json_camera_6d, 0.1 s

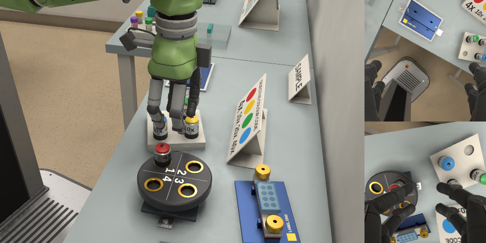R -11 -9 640, -1 80 59, 32 -56 76, 34, tips 18 -25 146, 18 25 146, -18 24 146, -18 -24 146. L -113 -285 817, 17 85 50, 25 45 -86, 126, tips 18 74 147, 18 -74 147, -18 -74 147, -18 74 147. Camera 481, 2 -80 -60
{"right": {"position": [-0.011, -0.009, 0.640], "rotation": [-0.947, -0.201, 0.251, 0.322, -0.559, 0.764], "gripper": 0.034, "thumb": [0.018, -0.025, 0.146], "index": [0.018, 0.025, 0.146], "middle": [-0.018, 0.024, 0.146], "ring": [-0.018, -0.024, 0.146]}, "left": {"position": [-0.113, -0.285, 0.817], "rotation": [0.952, -0.274, 0.135, 0.251, 0.451, -0.856], "gripper": 0.126, "thumb": [0.018, 0.074, 0.147], "index": [0.018, -0.074, 0.147], "middle": [-0.018, -0.074, 0.147], "ring": [-0.018, 0.074, 0.147]}}

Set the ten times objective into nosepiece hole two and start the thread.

{"right": {"position": [-0.003, -0.019, 0.654], "rotation": [-0.986, 0.090, -0.144, -0.169, -0.588, 0.791], "gripper": 0.034, "thumb": [0.018, -0.025, 0.146], "index": [0.018, 0.025, 0.146], "middle": [-0.018, 0.024, 0.146], "ring": [-0.018, -0.025, 0.146]}, "left": {"position": [-0.113, -0.285, 0.817], "rotation": [0.952, -0.274, 0.135, 0.251, 0.451, -0.856], "gripper": 0.126, "thumb": [0.018, 0.074, 0.147], "index": [0.018, -0.074, 0.147], "middle": [-0.018, -0.074, 0.147], "ring": [-0.018, 0.074, 0.147]}}
